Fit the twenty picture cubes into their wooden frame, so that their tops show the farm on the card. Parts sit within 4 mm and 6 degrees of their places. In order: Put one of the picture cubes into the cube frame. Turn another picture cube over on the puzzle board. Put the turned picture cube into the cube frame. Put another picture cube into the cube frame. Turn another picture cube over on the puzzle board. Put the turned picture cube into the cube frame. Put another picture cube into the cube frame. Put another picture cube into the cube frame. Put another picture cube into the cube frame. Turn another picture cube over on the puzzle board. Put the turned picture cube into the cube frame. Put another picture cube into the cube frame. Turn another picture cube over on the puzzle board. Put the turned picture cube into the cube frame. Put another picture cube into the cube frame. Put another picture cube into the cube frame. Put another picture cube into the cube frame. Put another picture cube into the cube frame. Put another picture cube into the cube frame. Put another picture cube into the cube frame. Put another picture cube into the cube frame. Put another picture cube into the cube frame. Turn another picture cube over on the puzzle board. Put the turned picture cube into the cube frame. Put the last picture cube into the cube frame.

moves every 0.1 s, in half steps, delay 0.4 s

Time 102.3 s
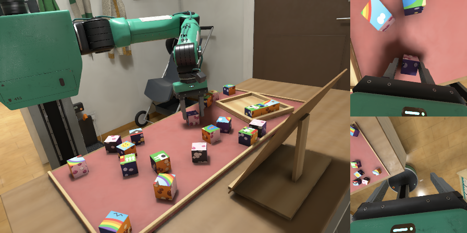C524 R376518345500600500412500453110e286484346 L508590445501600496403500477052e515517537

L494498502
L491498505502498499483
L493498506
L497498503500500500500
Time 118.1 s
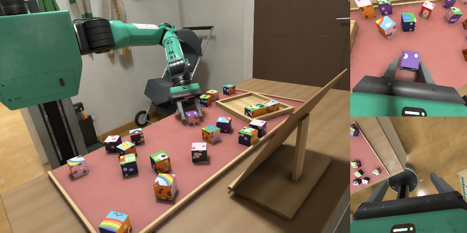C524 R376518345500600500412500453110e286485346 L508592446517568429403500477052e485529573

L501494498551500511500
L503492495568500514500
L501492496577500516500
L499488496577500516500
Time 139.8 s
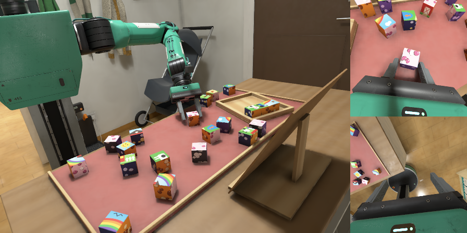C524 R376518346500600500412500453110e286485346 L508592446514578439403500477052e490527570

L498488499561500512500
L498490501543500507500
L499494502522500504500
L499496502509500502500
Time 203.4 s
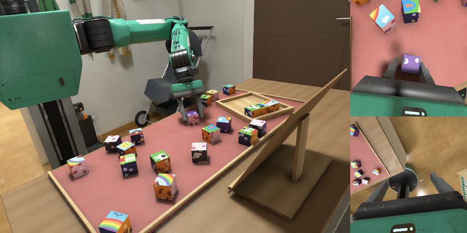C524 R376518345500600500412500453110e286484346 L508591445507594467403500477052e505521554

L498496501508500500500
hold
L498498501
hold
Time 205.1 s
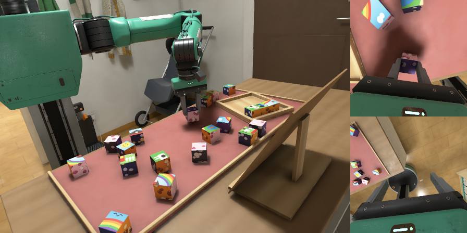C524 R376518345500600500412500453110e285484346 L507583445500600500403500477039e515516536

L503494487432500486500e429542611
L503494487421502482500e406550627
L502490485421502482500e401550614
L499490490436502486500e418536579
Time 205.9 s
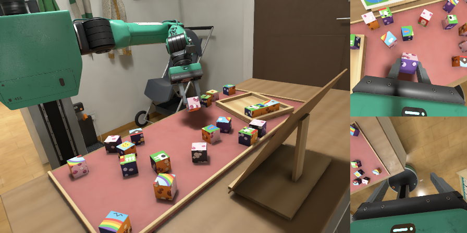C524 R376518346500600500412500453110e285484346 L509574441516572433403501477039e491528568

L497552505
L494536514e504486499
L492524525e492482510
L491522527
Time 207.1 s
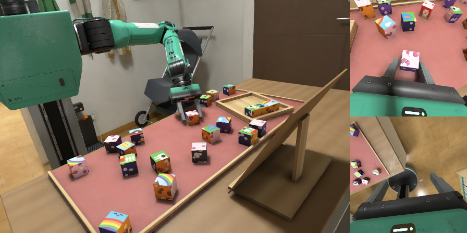C524 R376518345500600500412500453110e286484346 L508592446517568428403500477052e486527573

L501494496568498514500
L501490496578498514500
L499488496576500514500
L499488498561500512500
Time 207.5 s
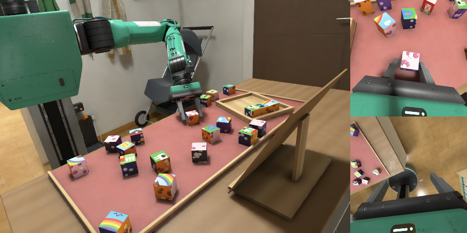C524 R376518346500600500412500453110e286484346 L508592445512585448403500478052e494523566

L498490501544500509500
L499494502524500504500
L498496501
hold
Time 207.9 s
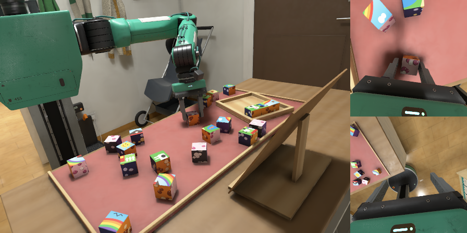C524 R376518345499600500412500453110e286484346 L508590445502600493403500477052e513518541

hold
L494498502
L493498504500500500483
hold
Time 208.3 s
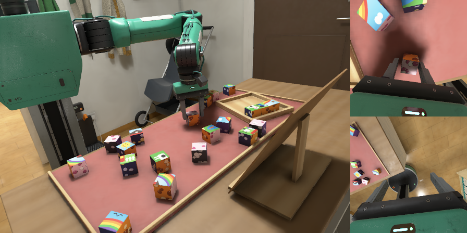C524 R376518346500600500412500453110e285484347 L508590445500600500403500477052e516517535

hold
hold
L498494501
L498478501
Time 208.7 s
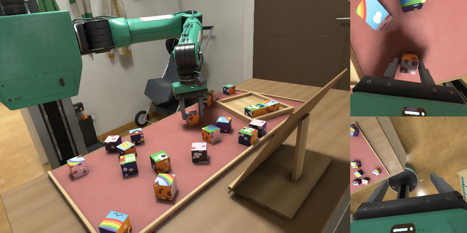C524 R376518345500600500412500453110e285484347 L507590445500600500403500477040e515517535

L498458501
L498442501
L498436501498500499500
L498448499489500497500
L499468496474500495500
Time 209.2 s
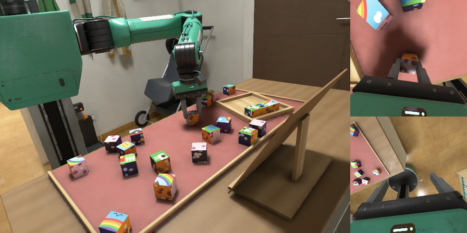C524 R376518345500600500412500453110e285484346 L508587445500600500403500478039e515517536

Re501502498 L502486491450500491500e454526583
L503494487430500486500e427544611
L502494483419500483500
L501492487421502482500
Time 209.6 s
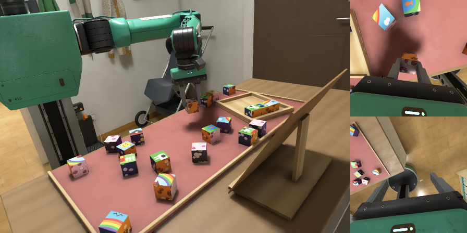C524 R376518345500600500412500453110e285484346 L507576444502600494403500478039e513517542

L499490490438502486500
L498496494458500491500e446526546
L497528497478500496500
L498558501491500498509e496508501
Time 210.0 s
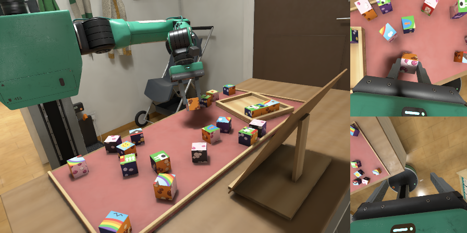C524 R376518346500600500412500453110e285484346 L509575441513581443403500477039e495526565

L498564501e510502491
L497552503e514492490
L494536514e506482498
L492524525
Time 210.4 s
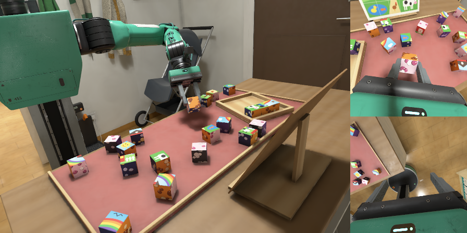C524 R376518345500600500412500453110e286484346 L509580440517568428403500477039e488529571

L493520529
L493524527502500501512
L496516516
hold
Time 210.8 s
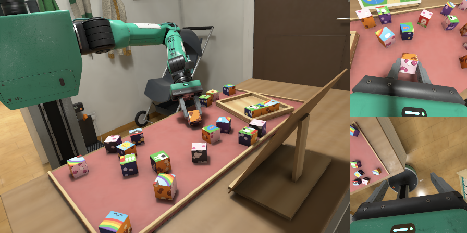C524 R376518345500600500412500453110e286484346 L509588442517567428403500477040e488527571

hold
L498498501502500499500
L498496501513500501500
L499494498528500505500
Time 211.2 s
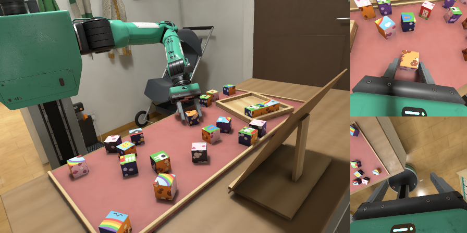C524 R376518345500600500412500453110e286484346 L508592446516568429403500477052e487527573

L501494496551500511500
L503494495568500514500e597472399
L501490496577500516500
L501488498576500514500
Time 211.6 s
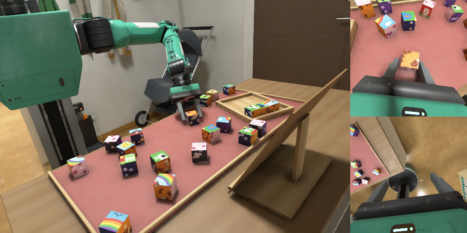C524 R376518346500600500412500453110e286484346 L508592446516572433403500477052e490525570

L498490499561500512500
L498490499542500509500
L499492502522498504500
L499496502
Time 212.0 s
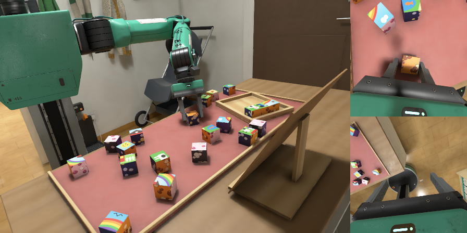C524 R376518345499600500412500453110e286484346 L508591445506596474403500478052e510519547

L499498502502500499500
hold
hold
L494498502
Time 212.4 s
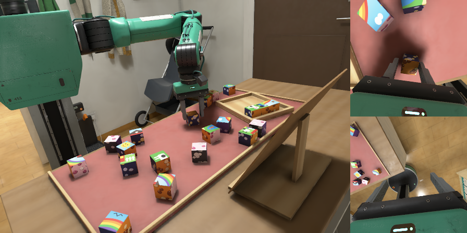C524 R376518345500600500412500453110e285484346 L508590445500600500403500477052e515517536

L491498505499500498483
hold
hold
hold
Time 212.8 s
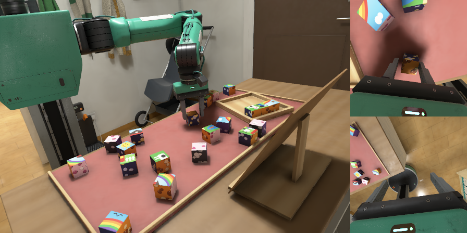C524 R376518345500600500412500453110e285484346 L508590445500600500403500477052e516517535

L498494501
L498478501
L496458501
L498440501
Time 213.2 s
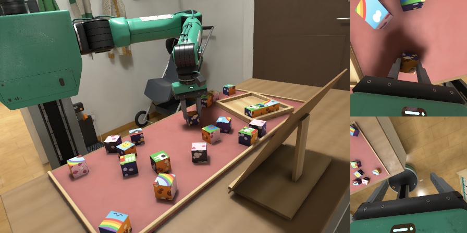C524 R376518345500600500412500453110e285484346 L507590445501600500403501477039e515517536

L498436501498500501500
L499448498489500497500
L501470496474500495500
L502486491452500490500e454526581
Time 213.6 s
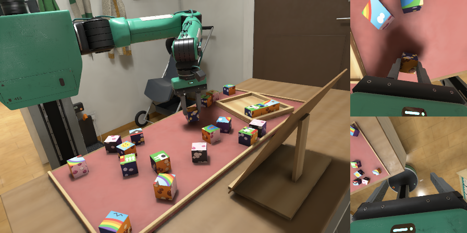C524 R376518345500600500412500453110e285484346 L507583445501600500403500477039e515517537

L503492487430500486500e427540611
L502494485421500482500e408550625
L500492485421502482500
L499490490438502486500
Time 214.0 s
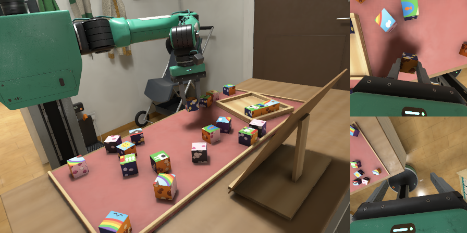C524 R376518345500600500412500453110e285484346 L508575443506597475403500477039e510519547

L500496494458500491500
L499528496478500496500e476514519
L498560499491500498509e498512499
L498564501e508506492
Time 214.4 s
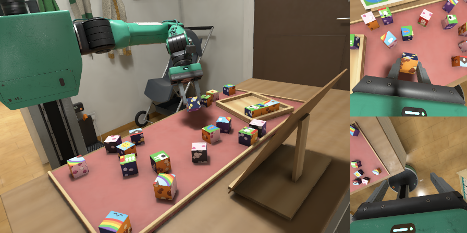C524 R376518346500600500412500453110e285484346 L509574441516572433403501477039e491528568

L497552505e509500493
L494534514e497498505
L492524525e485502512
L491520527e480502518
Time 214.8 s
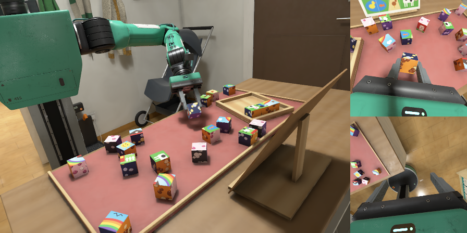C524 R376518345500600500412500453110e286484346 L509584440517568428403500477040e489530570

L492524525502500501512e485504512
L496516516e493500506
hold
hold
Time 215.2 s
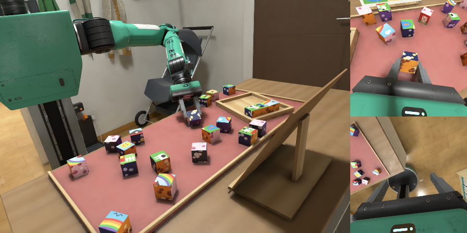C524 R376518346500600500412500453110e286484346 L508590444517567428403500477040e486530573

L498498501502500499500
L498496501513500503500
L500494500528500505500
L501494498550500509500
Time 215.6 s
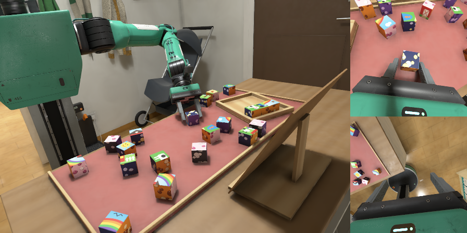C524 R376518345500600500412500453110e286484346 L508592446517568429403500477052e485530573

L501492496568500514500
L501492496577500516500
L501488496577500516500
L499488498561500512500
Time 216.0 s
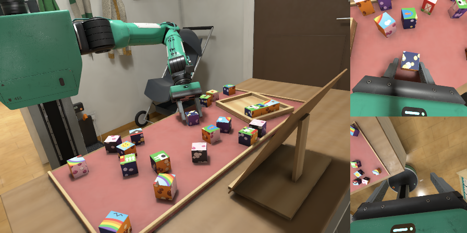C524 R376518346500600500412500453110e286484346 L508592446514581443403500477052e493526567

L498490499543500507500
L497494503522500504500
hold
L499498502
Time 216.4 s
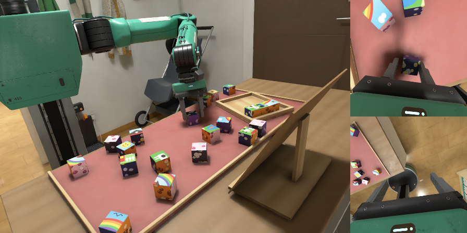C524 R376518345499600500412500453110e286484346 L508590444501600493403500478052e513518541

hold
hold
L494498502
L490498503499500498483
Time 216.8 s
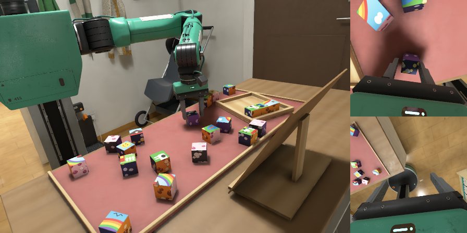C524 R376518346500600500412500453110e285484346 L508590445500600499403500478052e515517536

hold
hold
hold
L499496502
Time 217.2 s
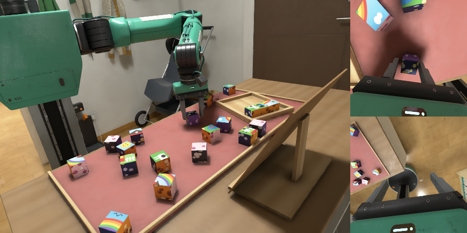C524 R376518345500600500412500453110e285484346 L507590445500600499402500478040e515517536

L499480502
L498458501
L498440501
L498434501
L499448498489500497500
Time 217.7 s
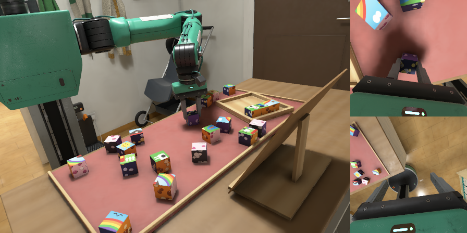C524 R376518345500600500412500453110e285484346 L507589445500600499402500478039e515517536

L498468494474500495500
L502486491452500490500e454534581
L503492487432500486500e427554613
L502494485419500483500
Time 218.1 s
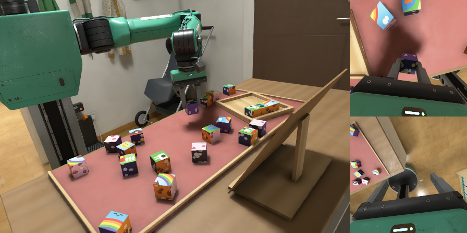C524 R376518345500600500412500453110e285484346 L507577445501600496402500478039e514517539

L500490485421500482500
L500492492438500486500e416542579
L500498494458502491500e442534547
L499530496478502496500
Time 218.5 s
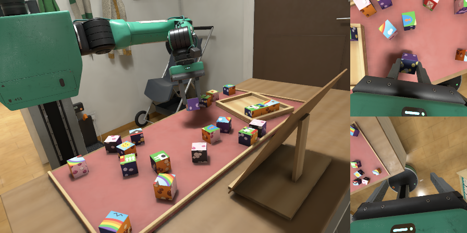C524 R376518346500600500412500453110e285484346 L508575442511588455403500477039e500526559

L498558501492500500509
L497564503
L497552505e515484488
L495536514
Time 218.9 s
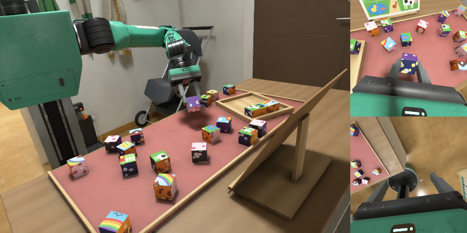C524 R376518345500600500412500453110e286484346 L509578440517568429403500477039e487532571

L492524523
L491522527
L492524525502500499512
L496518516
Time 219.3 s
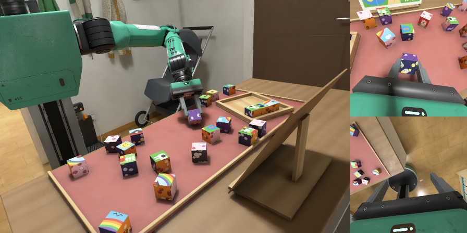C524 R376518345500600500412500453110e286484346 L509588441517568428403500477040e489530570

hold
hold
L499496502502500499500
L499494502513500503500
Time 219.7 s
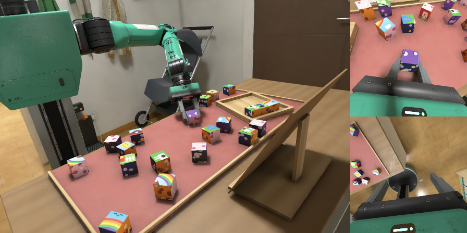C524 R376518346500600500412500453110e286484346 L508592446517568428403500477052e485530573

L500494500529500507500
L501494496551500511500e578470431
L503494495568500513500
L503490495576500514500
